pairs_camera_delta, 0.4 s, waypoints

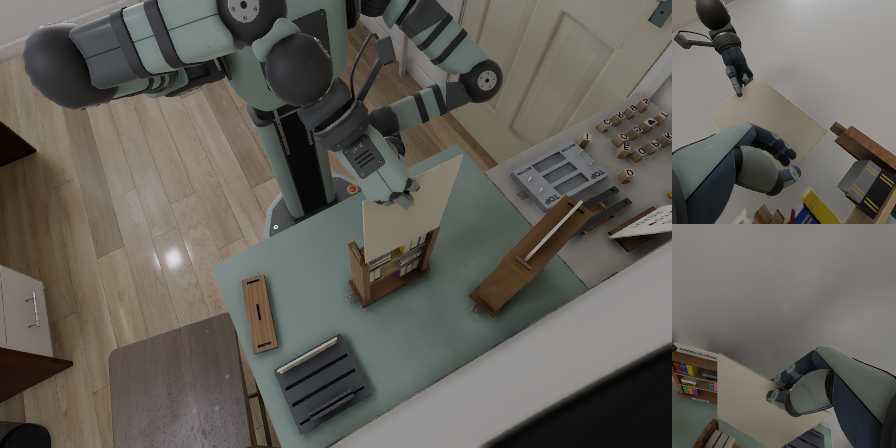R 94 -48 498, 49 22 84, 37 82 -43, 0, tips 13 30 104, 20 41 105, 5 43 105, -8 36 47. L 103 -18 706, 13 99 9, 4 -10 99, 9, tips 13 -30 103, 19 -50 105, 5 -52 105, -8 -33 55. Base. Camera 891, -9 -45 -89

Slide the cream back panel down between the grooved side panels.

R: position x=-1 y=+1 z=+0 grip=+1 thumb thumb_x=+2 thumb_y=+14 thumb_z=-5 index index_x=-1 index_y=-4 index_z=-2 middle middle_x=+0 middle_y=-5 middle_z=-3 ring ring_x=+0 ring_y=-1 ring_z=+1 | L: position x=-2 y=+36 z=-5 rotation rx=-3.0 ry=-1.1 rz=-2.5 grip=+6 thumb thumb_x=+0 thumb_y=+4 thumb_z=+1 index index_x=+0 index_y=-2 index_z=+0 middle middle_x=+0 middle_y=-1 middle_z=+1 ring ring_x=+0 ring_y=+0 ring_z=+1 | base forward=+0 left=+0 turn_left=+0.0
